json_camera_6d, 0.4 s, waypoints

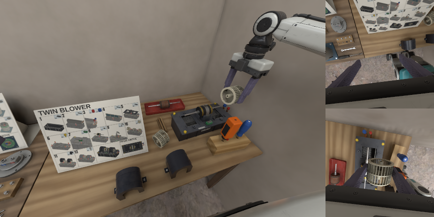R 322 -62 501, -1 75 66, 32 63 -71, 79. L -375 71 182, 0 74 67, 97 -17 19, 128. Base. Camera 562, 0 -74 -67
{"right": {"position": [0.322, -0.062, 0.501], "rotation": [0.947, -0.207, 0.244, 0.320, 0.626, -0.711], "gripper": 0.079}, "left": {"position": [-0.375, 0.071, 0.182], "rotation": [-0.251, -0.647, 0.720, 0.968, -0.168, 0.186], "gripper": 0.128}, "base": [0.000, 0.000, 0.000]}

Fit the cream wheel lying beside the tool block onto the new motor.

{"right": {"position": [0.382, -0.087, 0.591], "rotation": [0.948, -0.215, 0.236, 0.320, 0.632, -0.706], "gripper": 0.069}, "left": {"position": [-0.375, 0.071, 0.182], "rotation": [-0.251, -0.647, 0.721, 0.968, -0.168, 0.186], "gripper": 0.128}, "base": [0.000, 0.000, 0.000]}
